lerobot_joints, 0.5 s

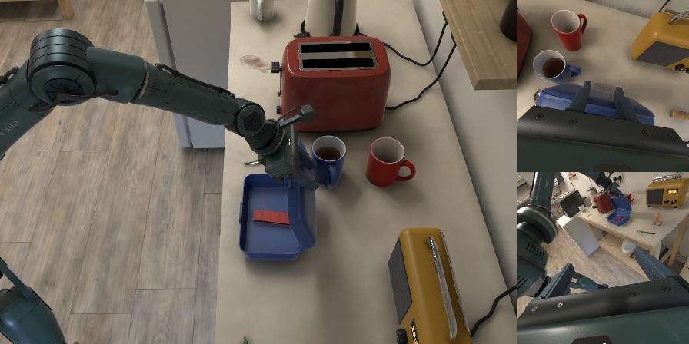R joints 62 29 -34 90 -60 88 -38, 447 -47 318, -29 89 -36, 96 24 -17, 110. L joints -36 144 -46 79 -140 -18 135, 421 723 179, 44 42 -80, 69 -72 0, 43. Torso joints 417. Camera 771 255 961, -44 41 -80, 71 70 -3
{"right_j1.pos": 62.4, "right_j2.pos": 28.7, "right_j3.pos": -33.9, "right_j4.pos": 89.9, "right_j5.pos": -59.7, "right_j6.pos": 87.9, "right_j7.pos": -37.6, "right_grip.pos": 100, "left_j1.pos": -36.4, "left_j2.pos": 143.6, "left_j3.pos": -45.7, "left_j4.pos": 79.5, "left_j5.pos": -140.1, "left_j6.pos": -18.0, "left_j7.pos": 135.3, "left_grip.pos": 39, "t1.pos": 416.6}

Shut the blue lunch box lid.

{"right_j1.pos": 62.4, "right_j2.pos": 28.7, "right_j3.pos": -33.9, "right_j4.pos": 89.9, "right_j5.pos": -59.8, "right_j6.pos": 87.8, "right_j7.pos": -37.5, "right_grip.pos": 100, "left_j1.pos": -13.0, "left_j2.pos": 136.4, "left_j3.pos": -48.0, "left_j4.pos": 105.5, "left_j5.pos": -139.8, "left_j6.pos": 5.8, "left_j7.pos": 117.6, "left_grip.pos": 39, "t1.pos": 416.0}
